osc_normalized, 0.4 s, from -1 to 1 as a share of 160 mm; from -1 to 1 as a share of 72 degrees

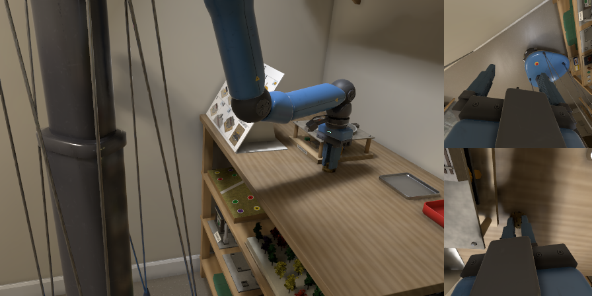R 426 -451 884, 0 0 -100, -56 -83 0, 17. L 338 416 974, 0 0 -100, 0 -100 0, 94. Base. Camera -678 -551 1367, 85 36 -39, 40 -92 4

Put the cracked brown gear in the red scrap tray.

[-0.002, -0.005, 0.035, 0.000, 0.000, 0.000, 1.00, 0.000, 0.000, 0.000, 0.000, 0.000, 0.000, -1.00, 0.000, 0.000, 0.000]
